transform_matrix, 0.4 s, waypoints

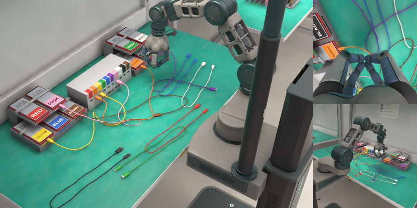R 544 -172 111, 8 4 -100, -47 88 0, 7, tips 0 -14 154, 12 0 153, 0 12 153, -12 0 153. Base. Camera -368 1107 1201, 44 -63 -64, -82 -58 0
matrix: -0.878 -0.471 0.078 0.544 -0.470 0.882 0.042 -0.172 -0.088 0.000 -0.996 0.111; gripper: 0.007; thumb: 0.000 -0.014 0.154; index: 0.012 0.000 0.153; middle: 0.000 0.012 0.153; ring: -0.012 0.000 0.153
base: 0.000 0.000 0.000

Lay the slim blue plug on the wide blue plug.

matrix: -0.693 -0.721 0.018 0.503 -0.720 0.693 0.024 -0.329 -0.030 0.004 -1.000 0.108; gripper: 0.024; thumb: 0.000 -0.021 0.157; index: 0.022 0.000 0.157; middle: 0.000 0.022 0.158; ring: -0.022 0.000 0.157
